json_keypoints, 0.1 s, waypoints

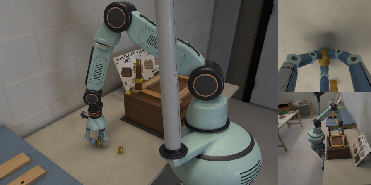R 314 289 23, 0 0 -100, -19 -98 0, 18, tips 0 -16 146, 14 8 146, -16 9 146. Base. Camera -530 626 752, 73 -50 -47, -57 -82 -1
{"arm": {"points": [314.1, 289.0, 143.4, 317.5, 308.1, 23.4, 310.3, 270.4, 23.4], "thumb": [0.0, -16.3, 146.2], "index": [14.2, 8.2, 146.3], "middle": [-16.4, 9.4, 146.2]}, "base": [0.0, 0.0, 0.000]}

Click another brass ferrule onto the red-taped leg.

{"arm": {"points": [313.5, 289.5, 213.4, 316.2, 301.1, 93.4, 311.6, 277.4, 93.4], "thumb": [0.0, -7.0, 141.9], "index": [2.4, 1.2, 140.2], "middle": [-6.2, 3.0, 141.1]}, "base": [0.2, 0.6, 0.000]}
